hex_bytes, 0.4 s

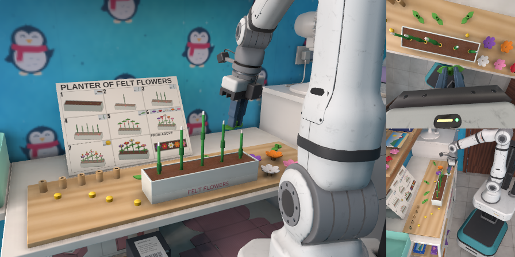R 113 239 797, -12 98 13, 74 0 68, 15. Base. Camera 454, 0 31 95, 100 -1 0

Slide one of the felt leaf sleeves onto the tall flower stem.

B296BE67D8588DF696DD7800800800
